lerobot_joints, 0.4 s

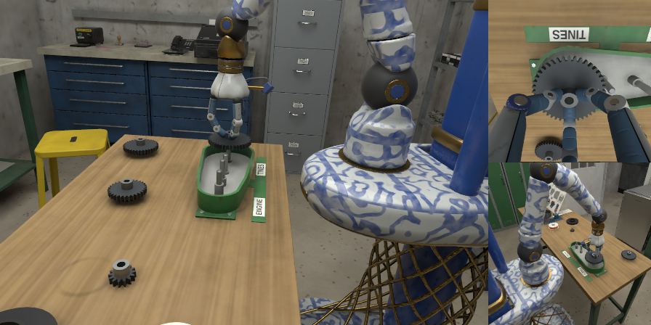R joints 7 13 -12 126 4 42 -74, 392 -111 99, 0 0 -100, 62 78 0, 16, tips 0 -18 146, 15 9 147, -11 7 146. Torso joints 526. Base. Camera 443 724 387, -10 -91 -40, -99 9 5
{"j1.pos": 7.4, "j2.pos": 12.7, "j3.pos": -12.2, "j4.pos": 125.8, "j5.pos": 4.2, "j6.pos": 42.0, "j7.pos": -73.8, "grip.pos": 11, "thumb_x.pos": 0.0, "thumb_y.pos": -18.1, "thumb_z.pos": 145.9, "index_x.pos": 14.7, "index_y.pos": 8.5, "index_z.pos": 146.6, "middle_x.pos": -11.4, "middle_y.pos": 6.6, "middle_z.pos": 145.8, "t1.pos": 526.5, "forward.pos": 0.0, "left.pos": 0.0, "turn_left.pos": 0.0}

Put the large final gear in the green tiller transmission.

{"j1.pos": 7.7, "j2.pos": 13.8, "j3.pos": -12.1, "j4.pos": 125.0, "j5.pos": 4.7, "j6.pos": 42.4, "j7.pos": -74.3, "grip.pos": 1, "thumb_x.pos": 0.0, "thumb_y.pos": 2.1, "thumb_z.pos": 134.8, "index_x.pos": -10.5, "index_y.pos": -9.1, "index_z.pos": 127.6, "middle_x.pos": 11.4, "middle_y.pos": -6.3, "middle_z.pos": 129.4, "t1.pos": 526.7, "forward.pos": 0.0, "left.pos": 0.0, "turn_left.pos": 0.0}
